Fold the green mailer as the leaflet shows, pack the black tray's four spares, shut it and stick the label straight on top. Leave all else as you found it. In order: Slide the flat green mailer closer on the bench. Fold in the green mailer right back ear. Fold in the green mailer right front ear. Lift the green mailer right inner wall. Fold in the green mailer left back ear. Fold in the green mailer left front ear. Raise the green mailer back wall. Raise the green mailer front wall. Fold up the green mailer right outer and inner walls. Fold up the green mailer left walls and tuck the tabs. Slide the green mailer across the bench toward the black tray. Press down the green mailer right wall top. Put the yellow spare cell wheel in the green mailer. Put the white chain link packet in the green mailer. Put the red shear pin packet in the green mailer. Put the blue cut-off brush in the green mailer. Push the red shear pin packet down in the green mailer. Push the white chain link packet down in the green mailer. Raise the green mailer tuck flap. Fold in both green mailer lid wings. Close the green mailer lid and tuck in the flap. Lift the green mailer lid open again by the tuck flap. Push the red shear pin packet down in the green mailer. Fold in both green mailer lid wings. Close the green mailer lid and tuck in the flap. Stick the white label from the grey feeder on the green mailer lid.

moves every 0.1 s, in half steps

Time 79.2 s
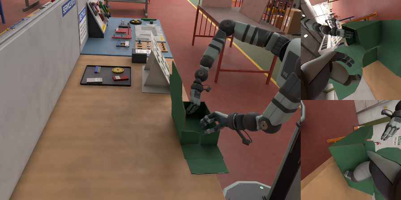C530 R558681544458591503507506400004t512527604i516543604m504544604r489545601e605584605 L561654473417556500504505400035t512484604i520437605m505437605r492466553e618566428

L514494441527514480500
L511498449527516480500r500500501
L509500450525516479500
L509502452525516477500
L511500453527516478500
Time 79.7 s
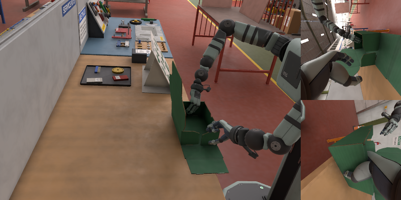C530 R558681544458591503507506400004t512527604i516543604m504544604r489545601e605584605 L565653459432568527493530405044t513489604i520432605m505433605r492466555e625572416

L511500453527516480500
L509500452527516480500
L509500454525516479500
L508502458523514481500e530584468
L508502462523512483500e528594472
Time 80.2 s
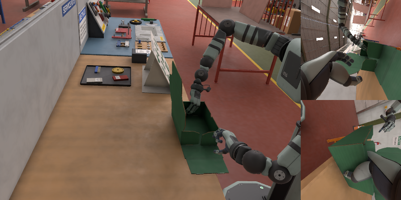C530 R558681544458591503507506400004t512527604i516543604m504544604r489545601e605584605 L568653446453569555487556418044t513489604i520432605m505433605r492466555e631590406

R504514500498500498500 L506500468519512485500e525594485
R502514500492500498500 L506500474515510489500e516584497
R502514502486500495500 L503498480513506491500e512570503
R502514504486498495500 L503500484510506493500e516562503
R502514504486498497500 L503500484510506493500
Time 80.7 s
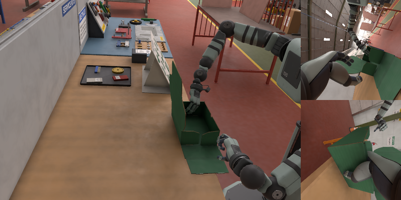C530 R558681544459591495507498400004t511527604i516543604m504544604r489545601e606586608 L570654440465566567487567427044t513489604i520432605m505433605r492466555e637612404

R502514504482500497500 L501502480511506491500
R502514504478500497500 L502506474515508489500
R500514506476498497500 L504508472517510489500
R500512508472498496500 L505520476515508491500
R500512508468498496500 L503540484508504494500
